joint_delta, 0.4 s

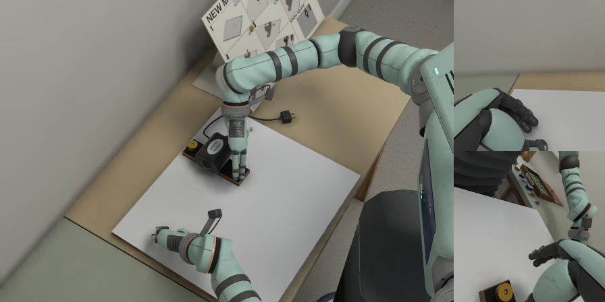R joints 37 57 -30 96 123 -92 -37, 451 -241 91, 0 0 -100, -6 100 0, 81, tips 13 -10 103, 19 89 104, 5 88 106. L joints 58 20 -63 71 32 -41 105, 586 -67 33, 6 -62 -78, -100 -8 -2, 20, tips 12 -23 104, 17 -55 105, 3 -56 105. Torso joints 225. Base. Camera 393 618 1336, 6 -58 -82, -99 -10 0

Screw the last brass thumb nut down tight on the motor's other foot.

R503498499495502498499480t500514501i501485501m500488499 L502491492474508515491510t500500500i500500500m496481505 T499 B500500500
